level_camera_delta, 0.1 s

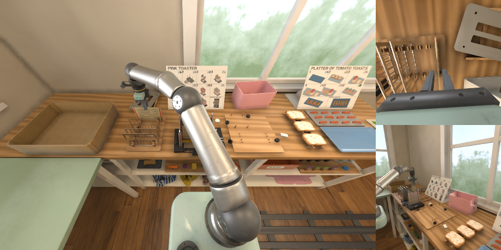R -259 521 584, 0 100 0, -1 0 100, 19. Base. Camera 1481, 0 77 64, 100 0 0

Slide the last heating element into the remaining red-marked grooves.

R500518500500500500500 B500500500
